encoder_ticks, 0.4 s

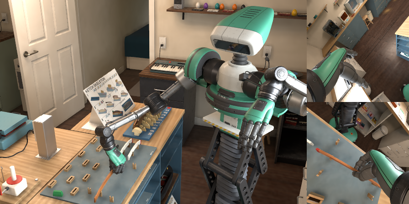R joints 37 30 -27 61 56 -96 -114, 480 -311 63, 15 -27 -95, -48 82 -31, 2, tips 16 30 125, 20 46 120, 5 47 118, -10 40 66, -22 39 59. L joints 50 88 -15 128 83 -94 46, 370 335 486, -1 0 -100, -99 -16 1, 96, tips 15 12 123, 21 -106 124, 4 -106 125, -12 -107 122, -28 -104 102. Torso joints 443. Base. Camera 1248 894 1074, -59 -70 -42, -76 65 -1
2468,2385,1735,2738,2688,956,756,2,16,30,125,20,46,120,5,47,118,-10,40,66,-22,39,59,2615,3047,1879,3501,2992,981,2566,96,15,12,123,21,-106,124,4,-106,125,-12,-107,122,-28,-104,102,443,0,0,2048

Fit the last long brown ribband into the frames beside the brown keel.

2441,2429,1763,2846,2719,898,788,0,16,36,124,20,43,118,5,46,117,-10,40,66,-21,39,59,2615,3048,1879,3502,2993,981,2567,96,15,12,123,21,-106,124,4,-106,125,-12,-107,122,-28,-104,102,443,0,0,2048
